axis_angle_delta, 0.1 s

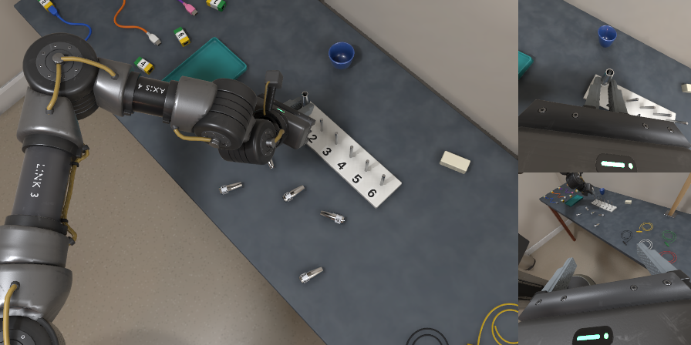R 498 -35 323, -4 86 -50, 100 8 5, 110. L 391 730 89, 38 62 -68, 87 -50 2, 15. Camera 444 253 1038, -13 34 -93, 99 5 -12

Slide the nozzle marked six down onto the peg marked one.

right position: 0.0 0.0 0.0
left position: 0.0 0.4 -0.4; rotation: 0.77 0.59 0.25 1.1; gripper: 0.9
